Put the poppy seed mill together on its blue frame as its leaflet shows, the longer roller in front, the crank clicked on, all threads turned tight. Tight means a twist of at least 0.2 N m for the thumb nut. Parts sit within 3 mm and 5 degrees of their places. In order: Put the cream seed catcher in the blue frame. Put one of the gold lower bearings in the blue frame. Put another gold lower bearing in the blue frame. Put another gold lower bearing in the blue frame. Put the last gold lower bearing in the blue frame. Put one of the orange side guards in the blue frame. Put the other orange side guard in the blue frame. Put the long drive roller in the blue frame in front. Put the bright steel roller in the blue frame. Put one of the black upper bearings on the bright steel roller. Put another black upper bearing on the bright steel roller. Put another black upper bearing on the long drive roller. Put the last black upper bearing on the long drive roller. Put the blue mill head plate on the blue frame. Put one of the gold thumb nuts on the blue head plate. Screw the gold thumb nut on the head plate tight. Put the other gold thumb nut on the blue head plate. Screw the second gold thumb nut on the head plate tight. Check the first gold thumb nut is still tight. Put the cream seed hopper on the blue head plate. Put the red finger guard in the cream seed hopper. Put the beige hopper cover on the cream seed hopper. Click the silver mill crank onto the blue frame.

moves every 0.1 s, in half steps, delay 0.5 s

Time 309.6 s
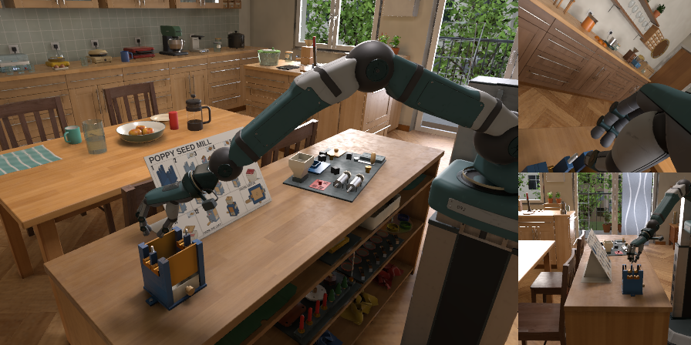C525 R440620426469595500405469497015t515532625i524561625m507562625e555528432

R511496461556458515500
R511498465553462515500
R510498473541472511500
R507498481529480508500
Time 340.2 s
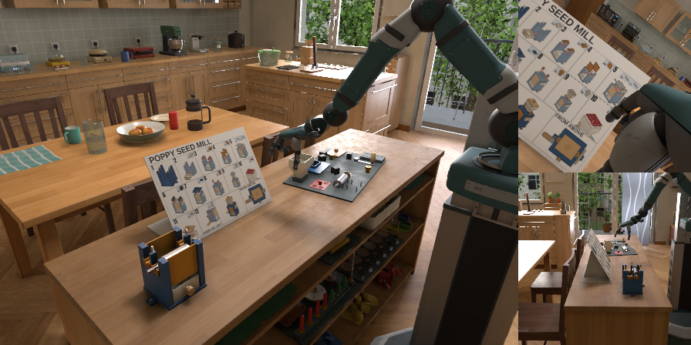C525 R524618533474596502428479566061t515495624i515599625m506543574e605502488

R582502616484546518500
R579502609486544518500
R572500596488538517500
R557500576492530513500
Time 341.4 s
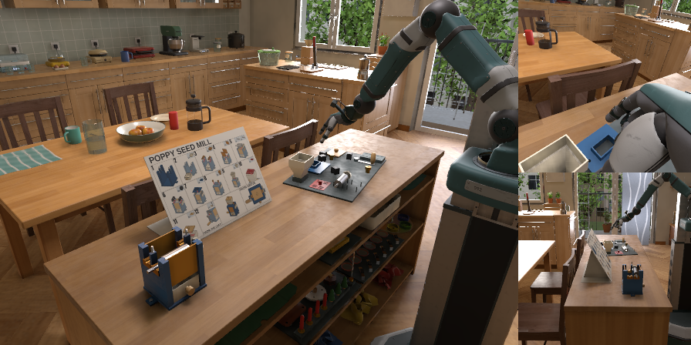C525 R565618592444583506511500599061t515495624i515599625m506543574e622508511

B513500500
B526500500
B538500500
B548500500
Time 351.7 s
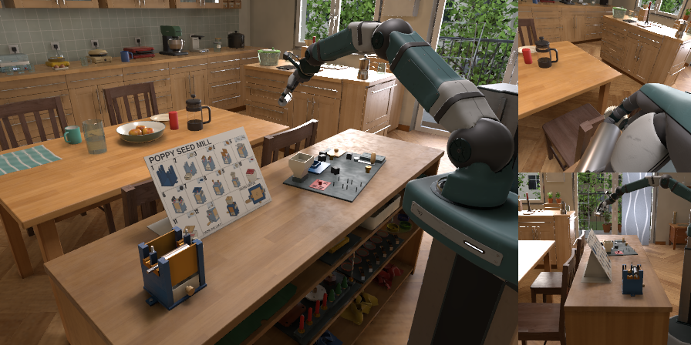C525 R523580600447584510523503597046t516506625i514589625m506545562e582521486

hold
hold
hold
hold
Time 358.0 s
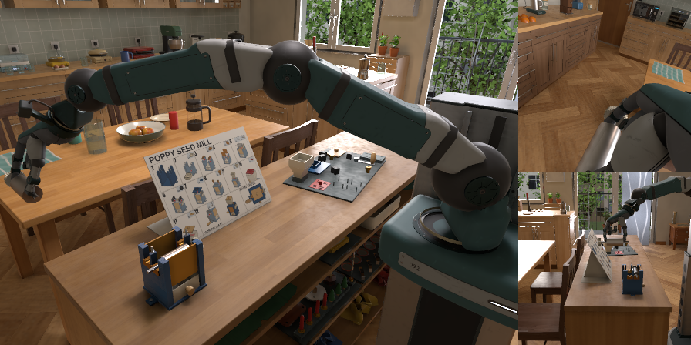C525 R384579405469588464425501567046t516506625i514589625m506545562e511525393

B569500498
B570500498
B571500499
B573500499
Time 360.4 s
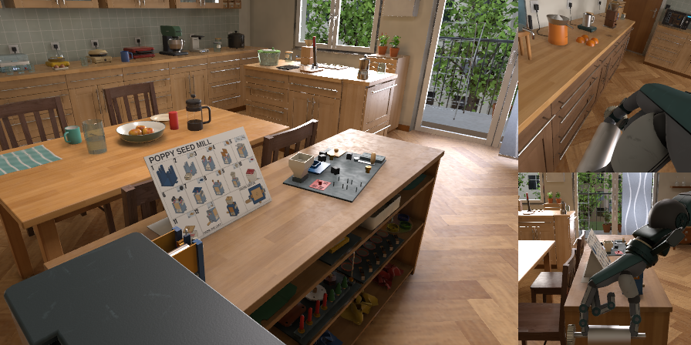C525 R259579278468588465427501568046t515506624i514589625m506545562e386525264

B539500499
B536500499
B532500499
B528500500
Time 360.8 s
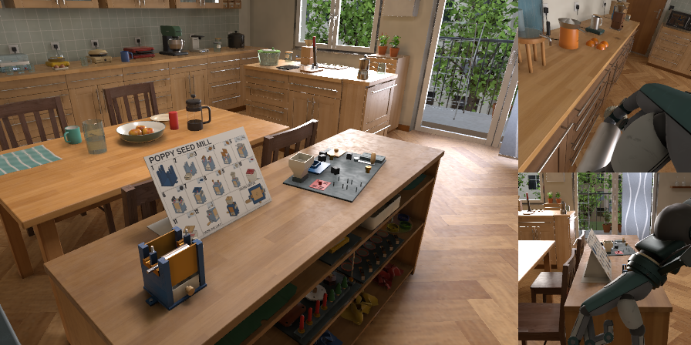C525 R242579262468588465427501569046t515506624i514589625m506545562e369525247

B524500500
B519500500
B515500500
B511500500
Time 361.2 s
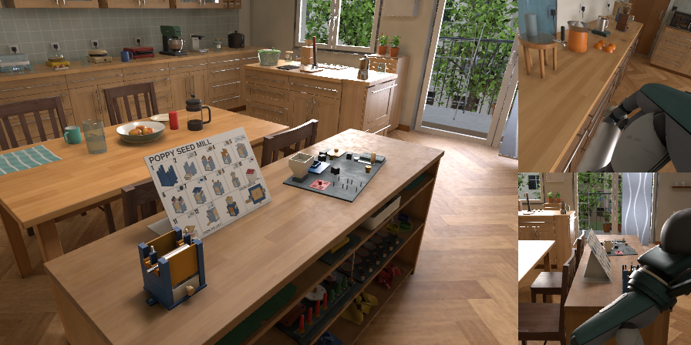C525 R230579250468588465427501569046t515506624i514589625m506545562e357525234

B506500500
hold
B500500497
B500500490
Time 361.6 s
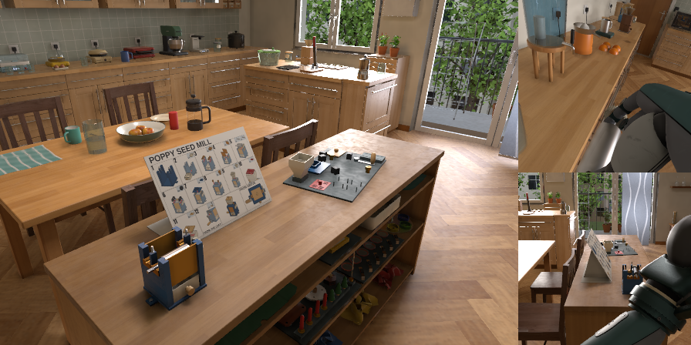C525 R222579242468588465427501569046t515506624i514589625m506545562e349525227

B500500483
B500500476
R503494504 B500500470
B500500463
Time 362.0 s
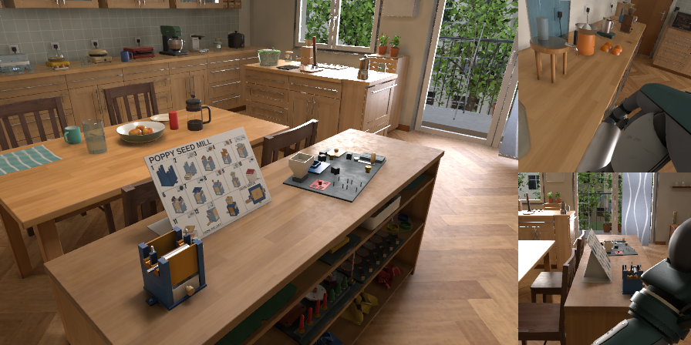C525 R220579240468588465428501569046t515506624i514589625m506545562e347525225

R502496502 B500500458
Rt503527497 B500500452
B500500447
B500500441
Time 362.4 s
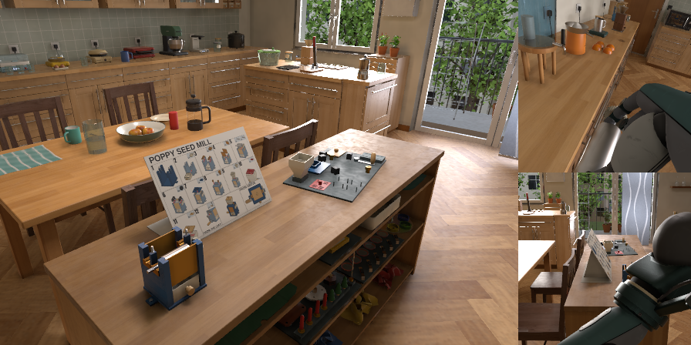C525 R221579250466588466431501572046t515506624i514589625m506545562e347525229

R504494503 B500500437
B500500433
B500500429
B500500425
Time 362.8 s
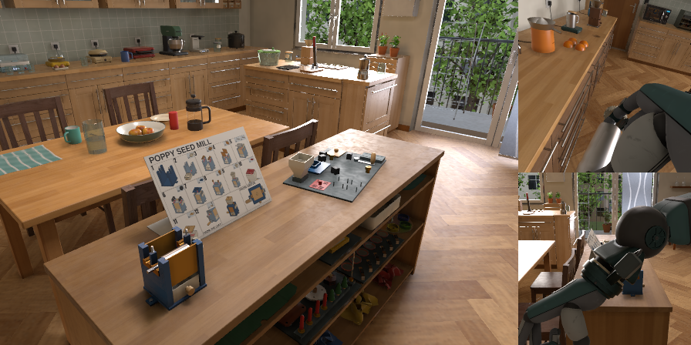C525 R227579277462588471441501580046t515506624i514589625m506545562e349525239

R504496503500502502500 B500500422
B500500421
B500500419
B500500417
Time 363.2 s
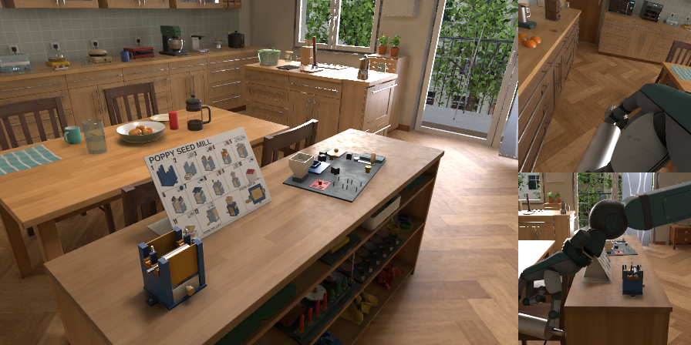C525 R242579316458588479457501590046t516506624i514589625m506545562e354525255

B501500416
B501500416
B500500417
B500500418
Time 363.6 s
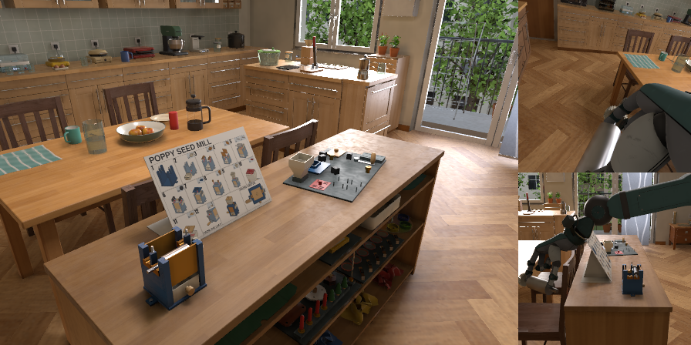C525 R269579358453588490480501598046t516506624i514589625m506545562e364525272

B500500419
B500500420
B500500423
B500500427
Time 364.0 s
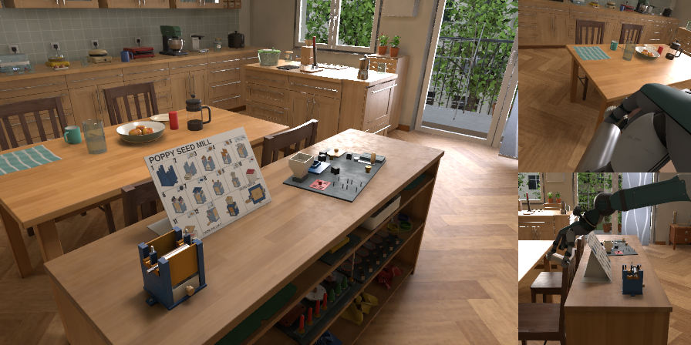C525 R309579395452588502506501600046t516506624i514589625m506545562e379525288

B500500430
R500494498 B500500434
B500500438
R500496498 B500500443
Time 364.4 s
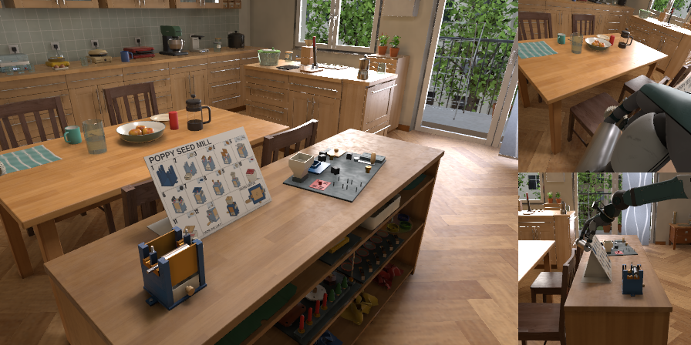C525 R356579419454588514530501595046t516506624i514589625m506545562e398525299

B500500449
B500500454
B500500460
R500494498 B500500466
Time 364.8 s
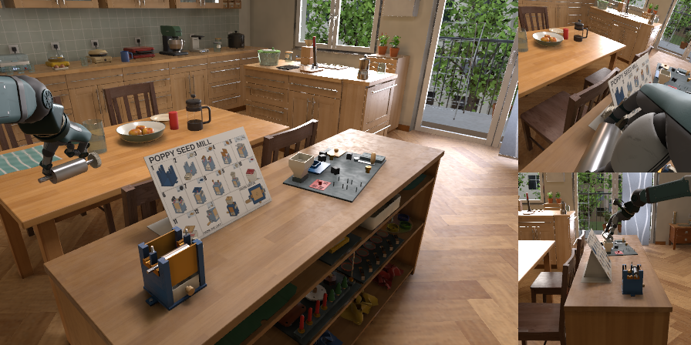C525 R401579431458588523550501586046t516506624i514589625m506545562e415525304

B500500472
R498496498500498498500 B500500478
B500500485
R498496498 B500500492
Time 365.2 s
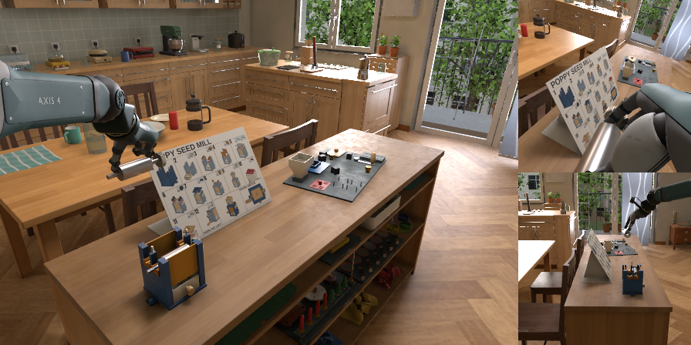C525 R435579433462588530563501577046t516506624i514589625m506545562e429525306

B503500498
B513500501
B523500501
Rt501527497 B524500500
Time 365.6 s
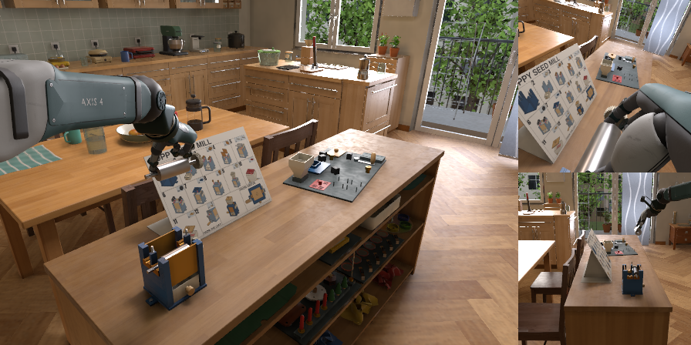C525 R453579432465588533570501572046t516506624i514589625m506545562e436525306

B514500500
hold
hold
hold
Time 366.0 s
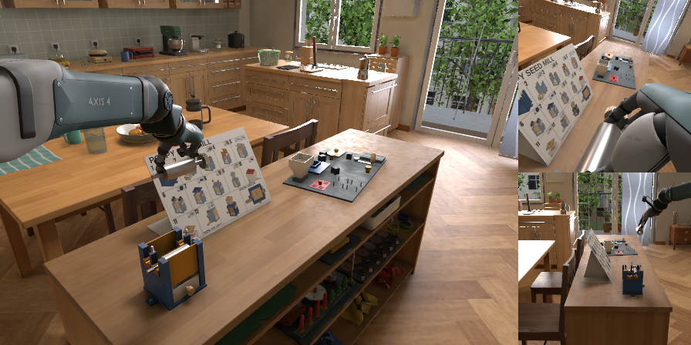C525 R455579433465588533570501571046t516506624i514589625m506545562e436525307

hold
hold
hold
hold
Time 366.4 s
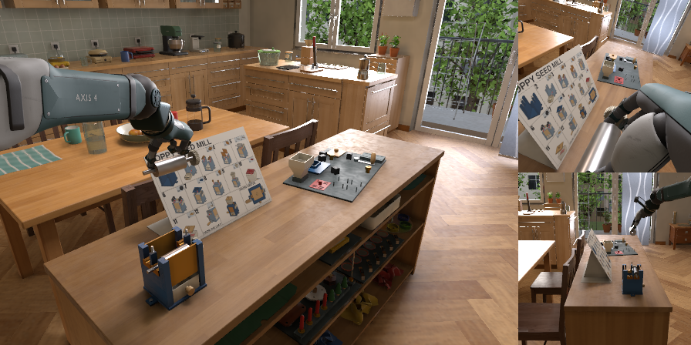C525 R450579438466588533570501571046t515506624i514589625m506545562e431525312

hold
hold
R500520498
R498550498
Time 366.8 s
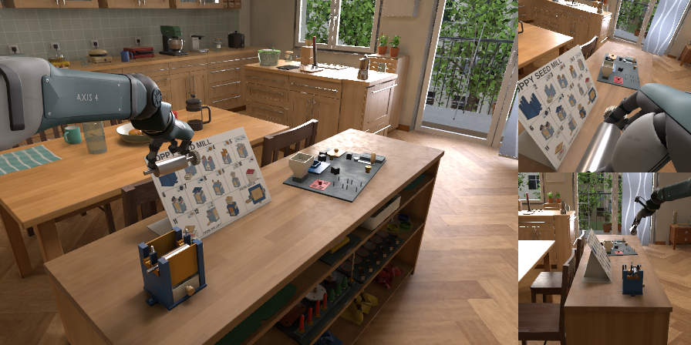C525 R450579438466588533570501571046t515506624i514589625m506545562e431525312

R496582499
R496598499
R496610497
R496614497
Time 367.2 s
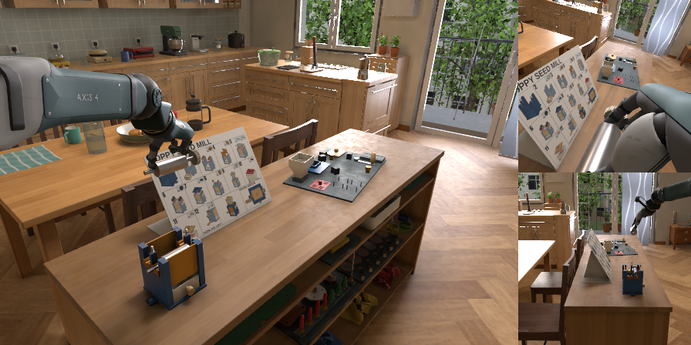C525 R450579438466588533570501571046t515506624i514589625m506545562e431525312

R496606497500500500500
R496590497
R500564498
R502542498
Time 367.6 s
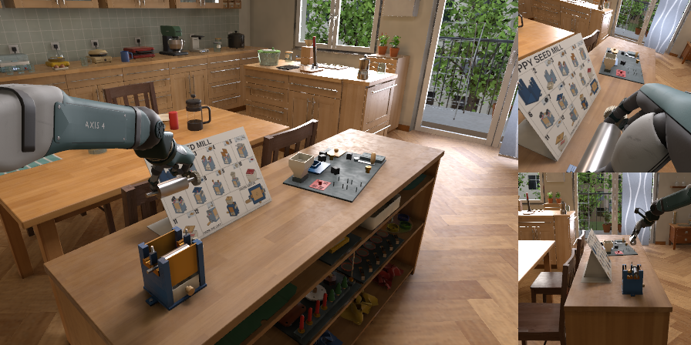C525 R449596438465588533570501571046t515506624i514589625m506545562e431530314

R503530494
R503526496496500499500
hold
Rt502528498i500475498
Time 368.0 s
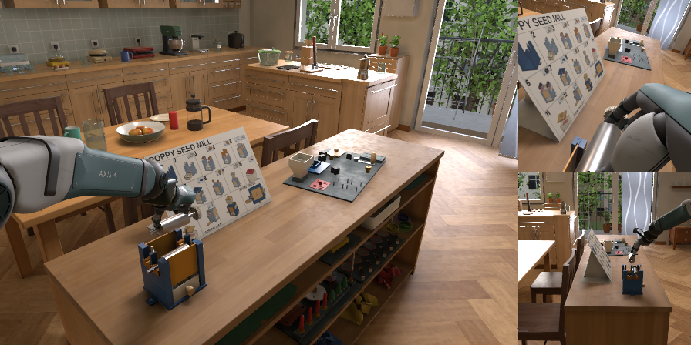C525 R448620438465588533570501571046t515506624i514589625m506545562e432541318

R503520496
R503514496
R498506498
hold
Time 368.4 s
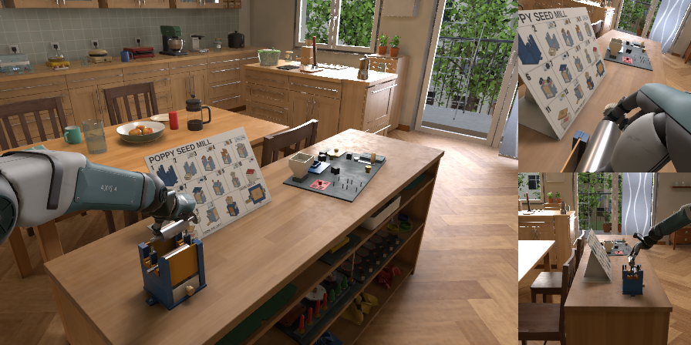C525 R448623438466587535569498572047t516504624i517587625m506545562e432543319

hold
hold
R498500498
R498494500t503529497i499476497
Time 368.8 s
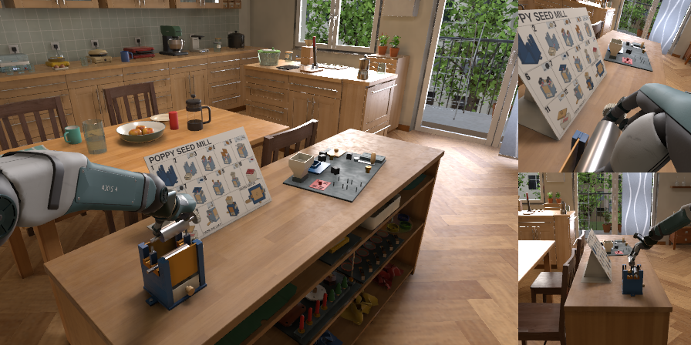C525 R448623438466588535569498572048t517503624i518586625m506545562e432543319

hold
hold
R498498498
hold
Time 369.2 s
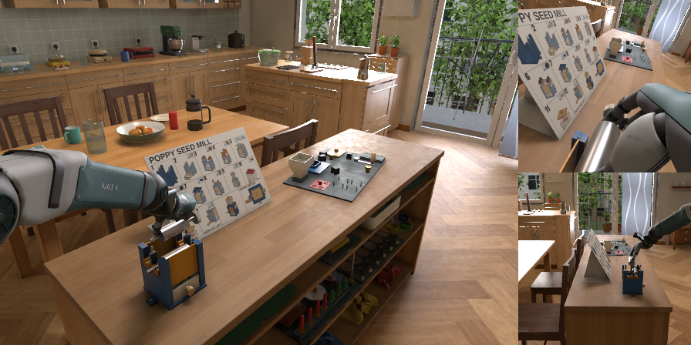C525 R448623438466588534570499572047t517504625i517587625m506545562e432543319

R498498498
R488492496498498500500
R478488497494494497500
R474496497494492497500
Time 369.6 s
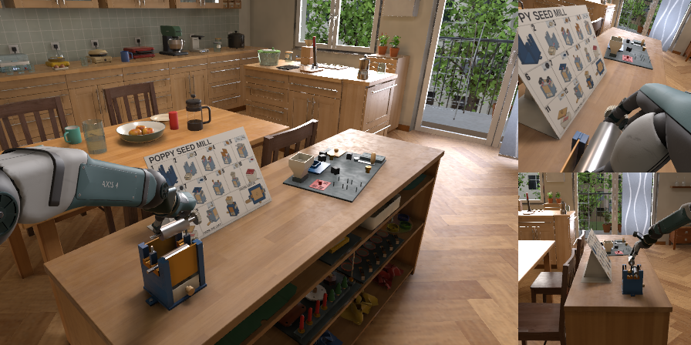C525 R448622439466588533570500572047t517505625i515588625m506545562e432543319

R478510497496494497500
R488522498498496498500t500527497i503474498
R496524499
R500514498
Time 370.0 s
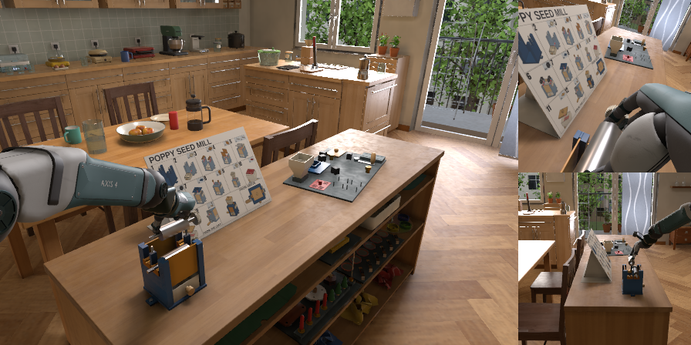C525 R447622438465588532569501572046t518506625i514588625m506545562e431542319

R500500498
hold
hold
R502502500
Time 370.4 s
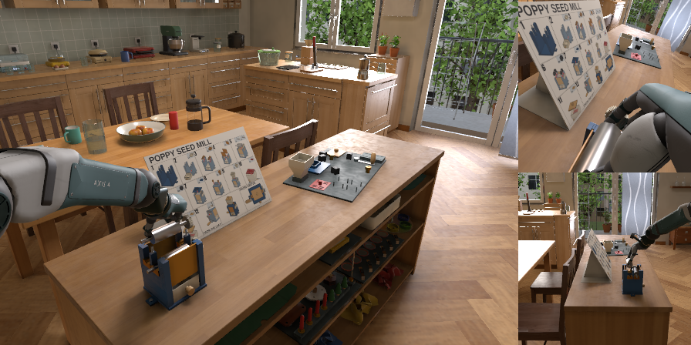C525 R442625438466590528566502575046t518505625i514588625m506545562e430543319

R502508498502500498500
hold
R502498498
hold
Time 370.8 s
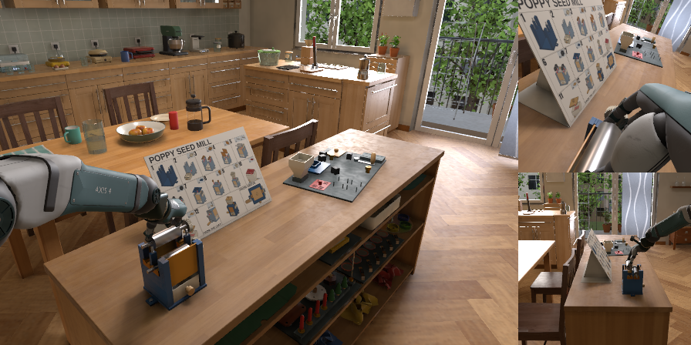C525 R442627438466590528566502576046t517506625i515588625m506545562e430545320

hold
R502508498
R503520496
R503520496
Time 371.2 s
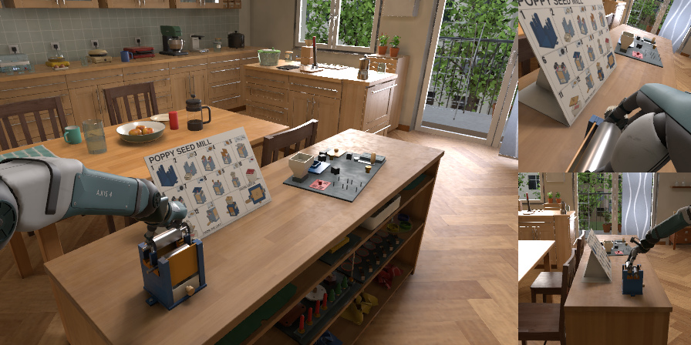C525 R442629438466590528565501576046t517506624i515588625m506545562e430545320

R500510498
R500504498
R500502498
R500500498
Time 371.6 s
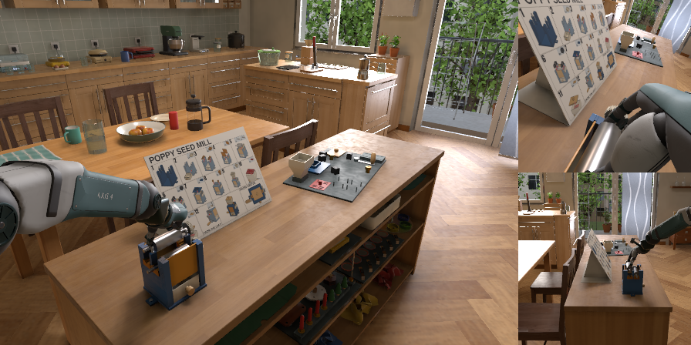C525 R443631437466590528565501576046t517506624i515588625m506545562e430546320

R502498498
R502496500
R502498500
hold
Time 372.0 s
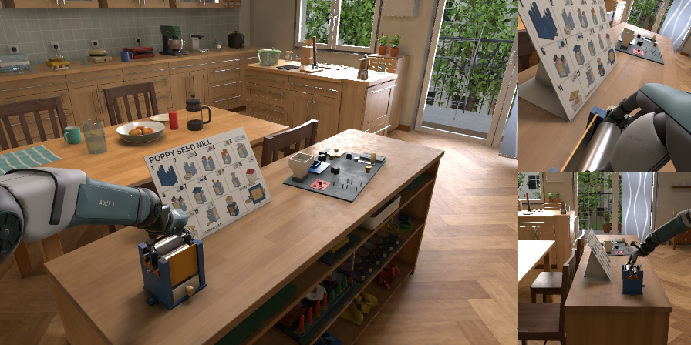C525 R443634437466590528565501576046t517506624i515588625m506545562e430549320

Rt500527497
R500498498
R498502498
R498502498500500500500
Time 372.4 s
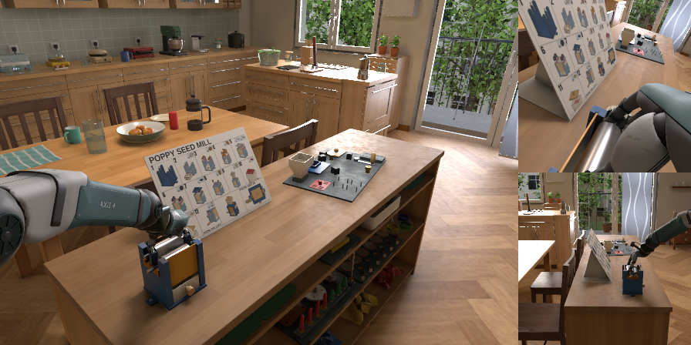C525 R443634438466590528565501576046t517506624i515588625m506545562e430549321

hold
hold
R500504498
R500510498
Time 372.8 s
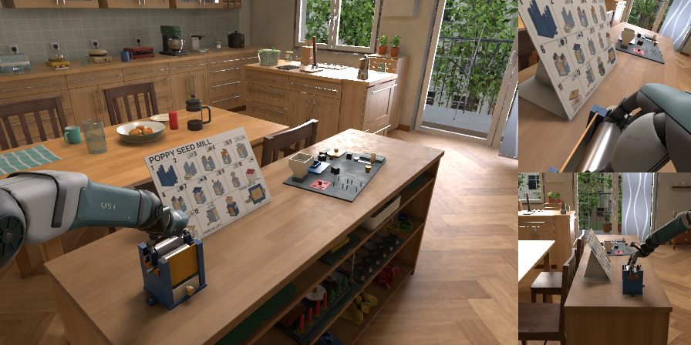C525 R443635438466590528566501576046t516506625i515589625m506545562e430550321

R498510498
hold
hold
Rt499523498i502476498
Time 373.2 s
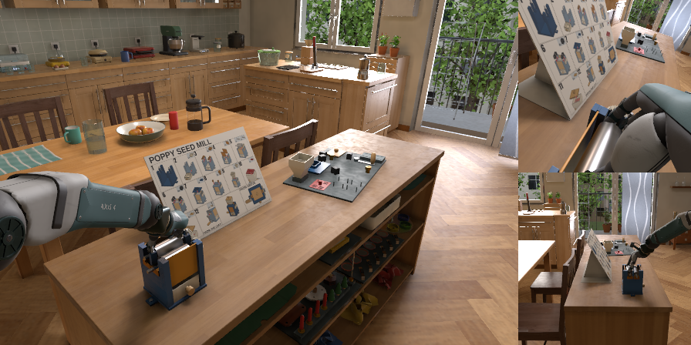C525 R443635438466590528566501575046t516506625i515589625m506545562e430550321

Rt499517499i502481499
Rt498514499i502485500
Rt498511499i502487500
Rt498509500i501489501
Rt498507500i501491500
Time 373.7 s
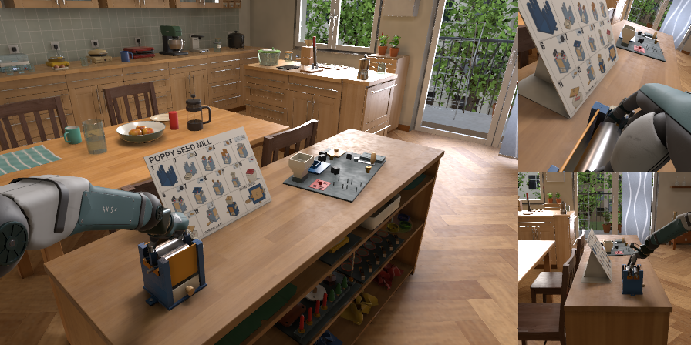C525 R443637438466590528566502575046t517506625i515589625m506545562e430552321

Rt498506500i501491500m500500501
Rt497505500i501492500m500500502
R496504497t498504500i501494501
Rt499502500i500498500m500500499
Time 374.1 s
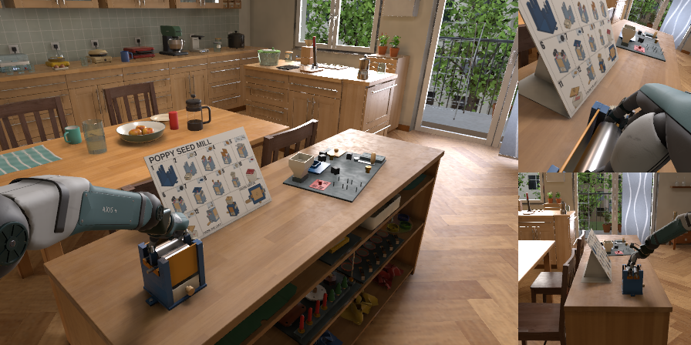C525 R443637438466590527566502575046t517506625i515589625m506545562e430552321

Rt500499500i500501500
Rt500497500i500503500
Ri500503500
hold
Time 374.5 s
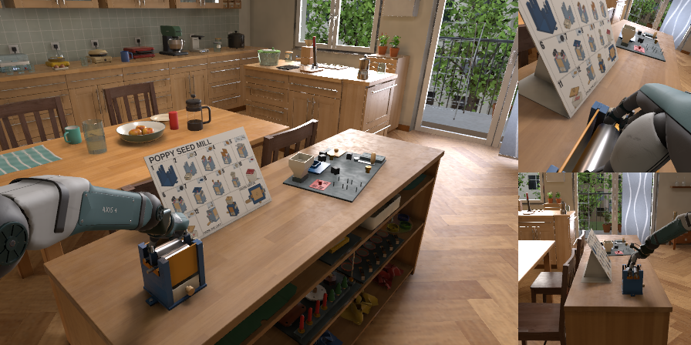C525 R443637438466590528566502575047t517505625i515590625m506545564e430552321

R499502496
R501486494
R505464491t500497499
R505440491
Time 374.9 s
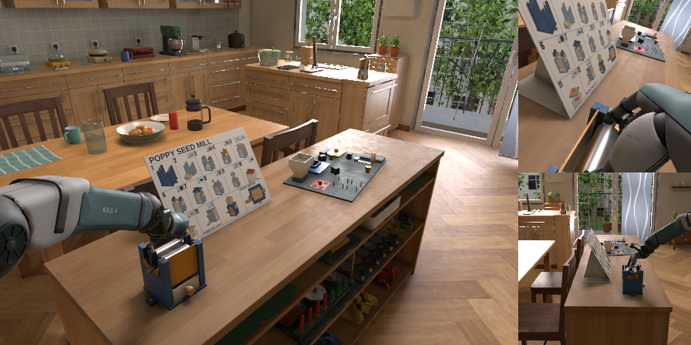C525 R443637438466590528566501575050t517504625i515593625m506545562e430552321

R505428493t499499500m500499505
R504436497i500499500m500499506
R502452498t498500500m500500506
R500474500m500500506
Rm500500505
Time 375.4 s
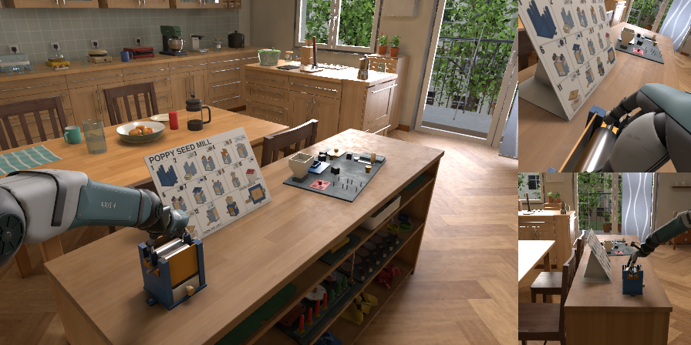C525 R443633437466590528566501575052t517502625i515593625m506545562e430548320

Rt500499500m500499504
R500500500500500500500
hold
Rm500500501
